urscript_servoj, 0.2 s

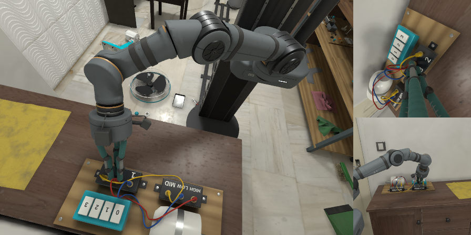R joints 3 57 66 46 19 73 -79, 633 -417 77, 58 11 -81, -23 -93 -29, 13. Torso joints 705. Camera 709 -266 594, -52 -3 -85, -20 98 9
servoj([0.0585, 1.0020, 1.1482, 0.7979, 0.3253, 1.2749, -1.3779])
rq_move(229)
set_torso([0.705])

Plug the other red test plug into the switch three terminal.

servoj([0.0673, 0.9864, 1.1732, 0.7929, 0.3192, 1.2620, -1.3720])
rq_move(255)
